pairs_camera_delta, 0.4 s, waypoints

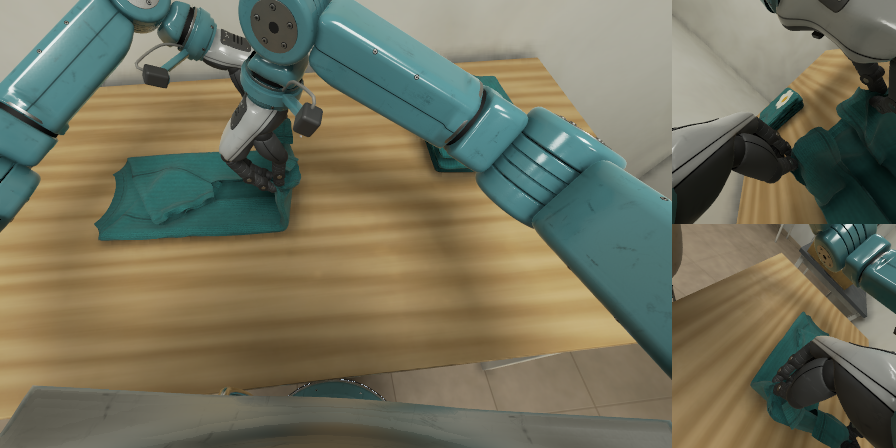R -88 -63 450, 28 48 83, -96 17 22, 0, tips 14 45 122, 21 54 125, 2 53 125. L -104 -193 526, 17 47 86, -97 24 6, 0, tips 19 -43 123, 22 -58 127, 6 -48 122. Base. Camera 1279, 0 -51 -86

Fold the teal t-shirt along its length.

R: position x=-2 y=+0 z=+0 rotation rx=+0.0 ry=+0.2 rz=-0.1 thumb thumb_x=+6 thumb_y=+33 thumb_z=-20 index index_x=-2 index_y=-25 index_z=-13 middle middle_x=+2 middle_y=-11 middle_z=-6 | L: position x=-2 y=+0 z=+0 rotation rx=+0.0 ry=+0.1 rz=-0.1 thumb thumb_x=+1 thumb_y=-35 thumb_z=-20 index index_x=-4 index_y=+31 index_z=-16 middle middle_x=-1 middle_y=+7 middle_z=-4 | base forward=-12 left=+96 turn_left=-0.1
